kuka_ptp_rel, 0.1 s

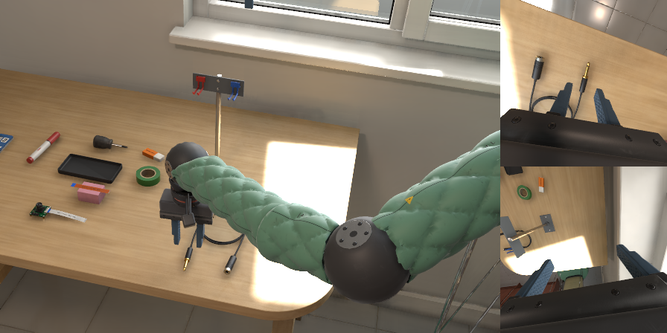R joints 127 -20 146 103 56 49 128, 777 -365 1223, -1 0 -100, 0 -100 0, 110. L joints 59 32 -85 81 -114 75 -39, 825 153 862, 0 0 -100, 100 1 0, 39. Torso joints 915. Camera 601 1125 1831, 8 -79 -61, -99 -14 5

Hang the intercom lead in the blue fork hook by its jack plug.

L: PTP_REL {A1 0.00, A2 -0.09, A3 -0.09, A4 -0.01, A5 -0.35, A6 0.05, A7 0.58}
